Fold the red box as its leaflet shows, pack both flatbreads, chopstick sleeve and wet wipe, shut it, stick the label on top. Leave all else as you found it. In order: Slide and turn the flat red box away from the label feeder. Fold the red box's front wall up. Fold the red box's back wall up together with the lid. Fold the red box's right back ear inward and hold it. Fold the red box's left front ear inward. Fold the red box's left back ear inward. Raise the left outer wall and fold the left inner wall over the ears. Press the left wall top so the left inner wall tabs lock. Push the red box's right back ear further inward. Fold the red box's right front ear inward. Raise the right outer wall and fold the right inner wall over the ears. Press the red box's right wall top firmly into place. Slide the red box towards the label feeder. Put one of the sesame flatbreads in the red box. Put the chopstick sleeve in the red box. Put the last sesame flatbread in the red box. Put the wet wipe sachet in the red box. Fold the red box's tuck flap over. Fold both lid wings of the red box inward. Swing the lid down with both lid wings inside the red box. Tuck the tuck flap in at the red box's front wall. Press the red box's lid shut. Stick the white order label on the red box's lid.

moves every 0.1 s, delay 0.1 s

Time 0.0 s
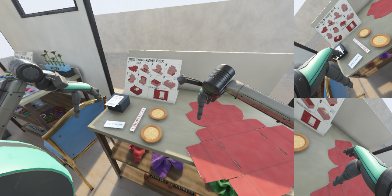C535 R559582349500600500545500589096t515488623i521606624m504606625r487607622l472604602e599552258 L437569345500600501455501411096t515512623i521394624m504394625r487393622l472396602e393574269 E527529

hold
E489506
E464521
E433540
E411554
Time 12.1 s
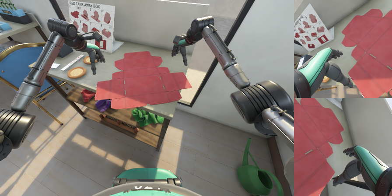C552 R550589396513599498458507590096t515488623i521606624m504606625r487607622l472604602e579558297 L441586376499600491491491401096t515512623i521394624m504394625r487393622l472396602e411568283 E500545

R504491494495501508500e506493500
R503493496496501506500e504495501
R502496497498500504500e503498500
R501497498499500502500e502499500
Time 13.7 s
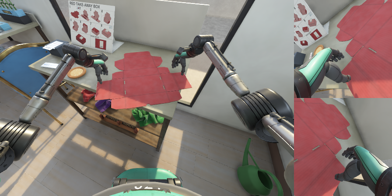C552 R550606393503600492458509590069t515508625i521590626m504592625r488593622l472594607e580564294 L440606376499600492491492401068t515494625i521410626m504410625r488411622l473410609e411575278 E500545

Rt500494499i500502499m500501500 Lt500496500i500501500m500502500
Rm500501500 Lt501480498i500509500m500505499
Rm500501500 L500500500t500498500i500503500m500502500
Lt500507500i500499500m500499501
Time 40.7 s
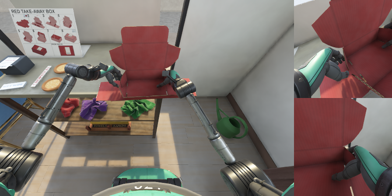C552 R526610375451575544542476587082t524499626i520597626m504596625r488592622l472592608e575599256 L469603364536593509481516403035t515477624i521427625m504428625r488427622l473425609e414588263 E500545

Rt491502500i501497500 L532502511510506509500t501504500
Rt491500500i501498500m500501500 L518502510505503505500t501505500i501500500
Rt491499500 L502501504500501500500i501499500
Rt491499500 L487501498496498496500t500501500i500498500
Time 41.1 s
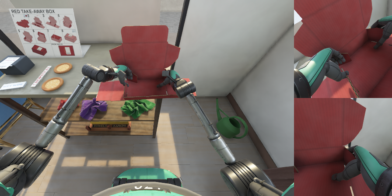C552 R526610374451575544542476588082t524499625i521597625m504595625r488592622l472592608e574599256 L478603367527595517473524407035t515479624i521429625m504429625r488427622l473425609e417589266 E500545

Rt491498500i500499501 L477502495493496493500m500498500
Ri500499500 L473502494491495492500
Rm500501500 L470502497491495492500t501507500i500495500m500495500r500496500l500496500
Rt491500499i500497500m501500500 L460502507492495493500t501515500i500490500m500491500r500491500l500493500
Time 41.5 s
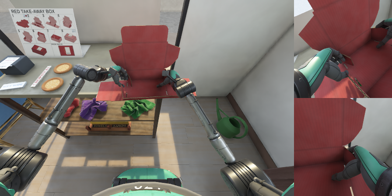C552 R526610375451575544542476588083t524499626i521598625m504596625r488592622l472592608e575599256 L470603364535593509480517403035t514477624i521428625m504427625r488427622l473425609e413588262 E500545

Rt491501500 L452499509494495492500t501517500i500486500m500487500r500486500l500486500
Rt491500500 L453495491497494488500t500516500i500484500m500484500r500484500l500488499
Rt491499500i500499501 L459495469500493485500t500515500i500484500m500483500r500484500l500489497
Rm499500500 L465499457501494482500m500489500r500489500l500492497e485507440
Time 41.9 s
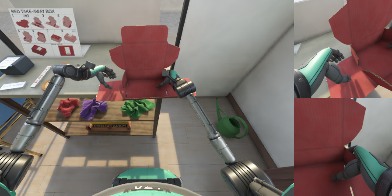C552 R526610374451575544542476588082t524499626i521597625m505596625r488592622l472592608e575599256 L451602361549587506491513401072t515497624i521410625m504410625r488409622l473410609e404587252 E500545

Rt491498499 L468505454501496481500l500492497e495508438
Rt491498499i500498500 L469513455501497480500l500495498
R499513502t491499500 L469520457501498480500
Rt491499500 L469526460502499481500
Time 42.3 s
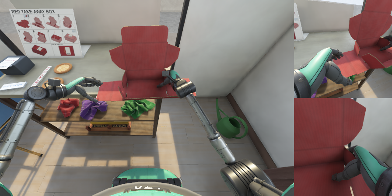C552 R526610375451575544542476588083t524499625i521597625m504596625r488592622l472592608e575599256 L437604342570570512501516401088t515505624i521402625m504402625r488401622l473402606e405590227 E500545

Rt491498500 L474534466502499484500
L484546481501499490500
L495548494
Ri500499500m500501500 L500530500
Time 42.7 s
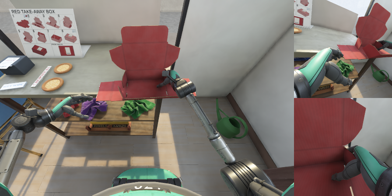C552 R526610375451575544542476588082t525499626i521597625m504596625r488592622l472592608e575599256 L429620330582555516506518402088t515505624i521402625m504402625r488401622l472401605e414594220 E500545

Rt491497499
hold
hold
L509502505
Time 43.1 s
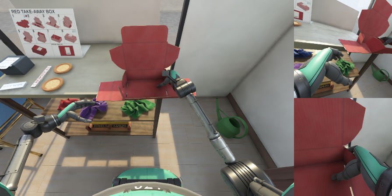C552 R526610375451575544542476588083t524499625i521597625m504596625r488592622l472592608e575599256 L429625329582555515506518402088t515505624i521402625m504402625r488401622l472401605e414595220 E500545

L518504509
L522504511
L520501510500499500500
L514485507500498502500
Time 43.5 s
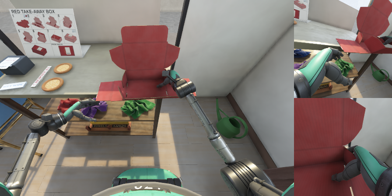C552 R526610375451575544542476588084t525498625i521597625m504597625r488592622l472592608e575599256 L437626332582555515506518402088t515505624i521402625m504402625r488401622l472401605e417596221 E500545

L509469504500498505500
L510463507503496509500
L515464510507494511500
L523467510510492511500
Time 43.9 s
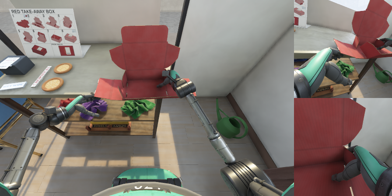C552 R526610375451575544542476588083t524498625i521597625m504597625r488592622l472592608e575599256 L441613335575562521509522403088t515505624i521402625m504402625r488401622l472401605e414594219 E500545

L529471508511492510500i500499500
L533476505511492509500e527511492
L537481504512491508500i501499500e540515492
L541486505512491508500e546514492
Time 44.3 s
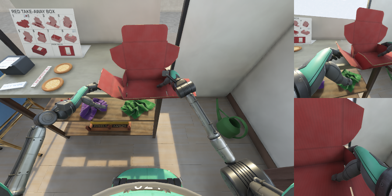C552 R527610375451576544542476588084t524498625i521598625m504597625r488592622l472592608e575599256 L453601338562567541517539410088t515505624i520401625m504402625r488401622l472401605e425598215 E500545

L542491505512491509500i502500500e544510493
L542496505511491509500e543506492
Rt491499500i500498501m500499500 L540500505510492508500t500497500i501504500m500502500r500502500l500501501e541503493
R499513501t491504501i500496501m500498500 L526500505506496506500t500494501i500504501m500501500l500502501e524501499
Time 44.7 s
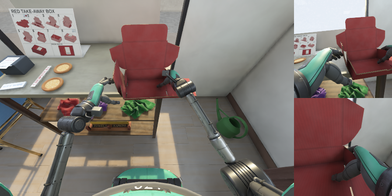C552 R526610375451576544542476588084t525498625i521598625m504596625r488592622l472592608e575599256 L470596341546565560523557421089t515505624i521400625m504402625r488401622l472401605e444601212 E500545

R498513500t491509501i500493501m500497500 L510500504501500504500t500489501i500506501m500503500r500505500l500505502e504502504
R498513499t491511501i500492501m500497500 L502500504499502503500t500485501i500508501m500504500r500506500l500504502e492502507
R498513499t491511501i500492501m500497500r500499500l500501500 L501500505498502502500i500508501m500504500e489502508
R498512500t491508500i500491501r500498500l500499500 L501500505499502502500t501489500i500509501m500505500r500504500l500502501e488501508
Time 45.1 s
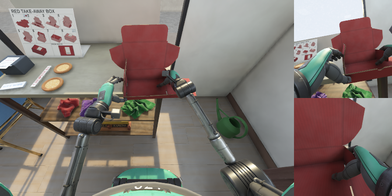C552 R526610374451576544542476588077t525504626i521598625m504593625r488592622l472592608e575599255 L475596342541566563520561423073t515493625i520405625m504406625r488407622l473407608e444601214 E500545

R498512499t491504500i500492501l500499500 L502501505499502503500t501491500i501508501m500505500r500504500l500503501e487501508
Rt490500500i500493501m500501500 L502501505499502503500t501492499i501508500m500504500r500505500l500504501e486501509
Rt490496500i500494502 L501502505500502503500t501492499i501508500m500504500r500505500l500504501e485500508
Rt490494499i500494501m500502500 L501502505501503503500t501492499i501508500m500505500r500505500l500504500e484499508
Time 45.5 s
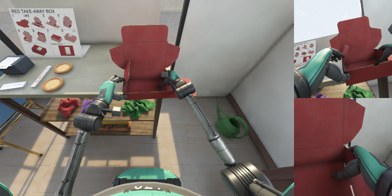C552 R526610374452575545542476587073t525507626i520599624m504592625r488590622l472591608e574599255 L475595343541567562517561423061t515487625i520411626m504411625r488413622l473411609e439602216 E500545

Rt490493499i501495501 L501502505501503503500t501494499r500505500l500505500e483499509
Rt490492499 L502502505502504504500t500497500m500503500r500505500l500504500
Rm500501500 L501502505503504503500
Rt490492499i500496501 Lt500496500
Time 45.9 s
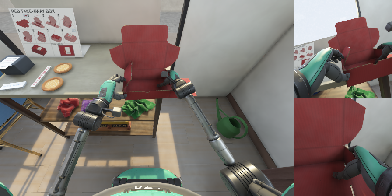C552 R526610374452576544543476587074t525507626i521599625m504594625r488590622l472591608e574599255 L476595344540567563510565425056t515487624i520414626m504416625r488419622l473417609e432601219 E500545

Rt490491499 L501502504500501501500
hold
Ri501496501
L501503503499501501500
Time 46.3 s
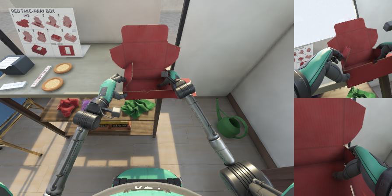C552 R526610374452576545543476587075t525507625i520599625m504594625r488590622l472591608e574599255 L476595345540567563509565425056t515488625i520415626m504417625r488420622l473417609e431601219 E500545

L503503504497506505500
L505504505495510509500
L505505505494512511500
L505506505493511511500
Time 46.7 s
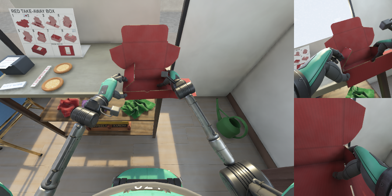C552 R526610374452576545543476587075t525507625i520599625m504594625r488590622l472591608e574599255 L477595345540573556497562422055t515487624i520416626m504417625r488420622l473417609e420598227 E500545

L504506504493507509500
L503506504493502507500
L503507504494500507500
L502506504492500507500
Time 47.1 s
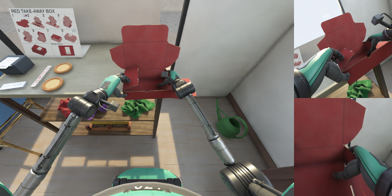C552 R526610374452576545543476587075t525507625i520599625m504594625r488590622l472591608e574599255 L478596346535582546484554417053t515485624i520417626m504417625r488420622l473417609e416597235 E500545

L499504504485506508500t500499500r500499500
L497502504478512509500t500502500m500501501r500498500l500499500
L496501505474516510500t500503500r500497500l500498500
L495501505474518511500t500503500
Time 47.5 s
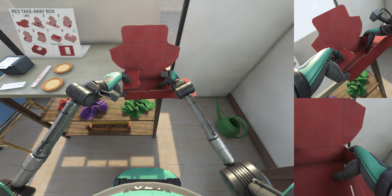C552 R526610374452576545543476587075t525507625i520599625m504594625r488590622l472591608e574599255 L477594346528593524470533411053t515486624i521418626m504417624r488419622l473417609e410590253 E500545

L496501505478521513500m500501502r500498500
L497502507483524514500
L497504507489527512500m500501502r500497500
L496505507495529508500r500496500
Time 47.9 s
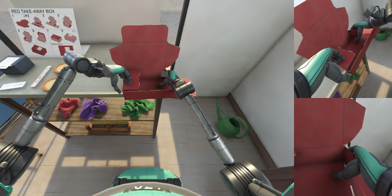C552 R526610374452576545543476587075t525507625i520599625m504594625r488590622l472591608e574599255 L476592347512599494439502420054t515488624i521418626m504419624r488420621l473415609e411581272 E500545

L496506507500530502500m500498503
L496508508504530498500m500496503r500496501
L496509509507530495500m500493503r500500501
L497511509508529492500m499490503r500501500
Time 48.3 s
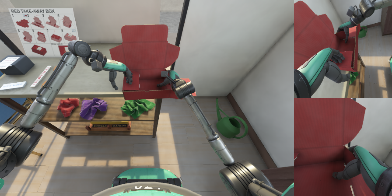C552 R526610374452576545543476587075t525507625i520599625m504594625r488590622l472591608e574599255 L475593350507600494412503453052t515488624i521418626m505424625r488415622l473415609e412577277 E500545

L497512510508528489500m499491502
L497512510507525489500t500497500i500502500m500502501r500502500l500502500
L499512507505516494500t500495500i500504499m500506499r500505500l500504500
L501515503502506501500t500495500i500505500m500507499
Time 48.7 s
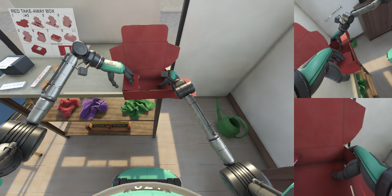C552 R526610374452576544543476587075t525506625i520599625m504594625r488590622l472591608e574599255 L475597354520598501402520491053t515487624i521419626m504418627r488418622l473417609e416578279 E500545

L502516501499501508500t500498500i500501500m500501499r500506500l500505500
L503515501498500513500t500495500i500501500m500500499
L502510501499500510500r500502500
Lt500494499i500503500m500503500r500501500l500503500
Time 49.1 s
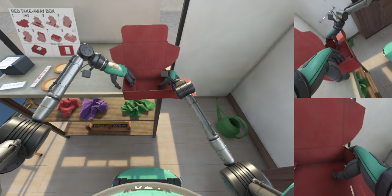C552 R526610374452576544543476587075t525506625i520599625m504594625r488590622l472591608e574599255 L476602354509600501401509493044t515482625i521423625m504421625r488424622l473422609e417576281 E500545

Lt500502500i500501500r500498500l500499500
L498503501
Lt500501500i500499500m500499500r500501500l500500499
L500506502499501503500t500496500r500505500l500503500
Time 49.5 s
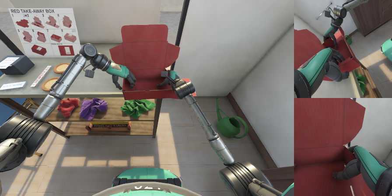C552 R526610374452576544543476587075t525506625i520599625m504594625r488590622l472591608e574599255 L476603354507600501400507493043t515482624i521425625m504423625r488423622l473422609e417576281 E500545

L502512504499501507500l500505500
L501516504499501506500t500496500r500499500l500505500
L498516502t500496500l500504500
L496512501l500505500
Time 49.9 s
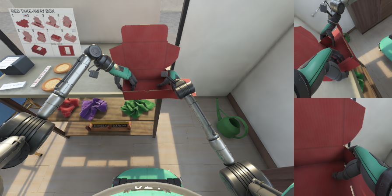C552 R526610374452576544543476587075t525506625i521599625m504594625r488590622l472591608e574599255 L477607355501600500400501495039t515477624i521423625m504422625r488426621l473428609e419576283 E500545

Lt499497500l500505500
Lt499497500l500505500
Lt500497500l500499500
Lt500497500
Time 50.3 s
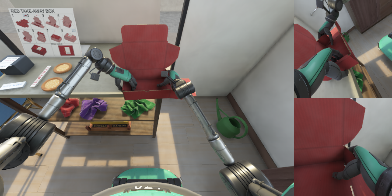C552 R526610374452576544543476587075t525506625i521599625m504594625r488590622l472591608e574599255 L476609355500600500400500495035t515473624i521423625m504422625r488424621l473432609e419576282 E500545

Lt500497500l500499500
L497500501500500498500t500497500
L494500500500500497500t500497500
L493500500500500496500t500497500i500500501
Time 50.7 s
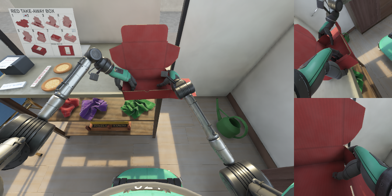C552 R526610374452576544543476587076t525506625i521599625m504594625r488590622l472591608e574599255 L475609355503600500400503495031t515469624i521422625m504422625r488424622l473429609e418577281 E500545

L494499501500500496500i500500501l500501500
L493499501500499496500t500497500i500501500l500501500
L493499501500499496500t500497500i500500499l500501500
L495498501501500497500t500497500l500501500
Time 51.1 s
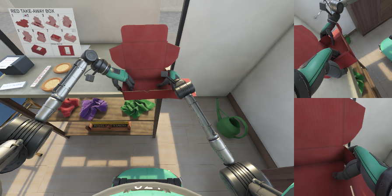C552 R526610374452576544543476587076t525506625i521599625m504594625r488590622l472591608e574599255 L473609355508600500400508495029t515465624i521422626m504421625r488423622l472426610e417578280 E500545

L496498501501500498500t500497500i500501500r500501500l500500499
Lt500497500i500501500m500500501r500501500
L497498501500499498500t500497500i500501500m499500500r500501500l500500499
Lt500497500m500501500l500501500
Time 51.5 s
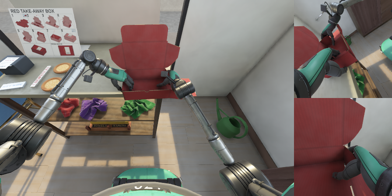C552 R526610374452576544543476587076t525506625i521599625m504594625r488590622l472591608e574599255 L473609355510599500401510495026t515462624i521420626m504420626r488421622l472424609e417578279 E500545

L498498501500500498500i500501500r500501499l500501500
L498498501t499497500m500501500
Lt499497500i500501500
Lt500499499i500503499m500502499r500501500
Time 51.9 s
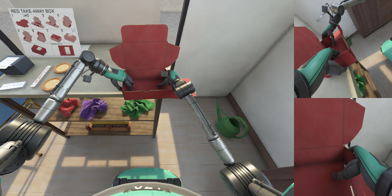C552 R526610374452576544543476587076t525506625i521599625m504594625r488590622l472591608e574599255 L473609355512599500401512495023t515458624i521420626m504420626r488421622l472424609e417578279 E500545

Lt502484492i500512498m500507498r500502500
Lt504470483i499520496m500512497r500504499l500503500
Lt506465478i499524495m501514497r500506499l500504500
Lt505467479r500506499
Lt505468480m500510497r500506499l500502500
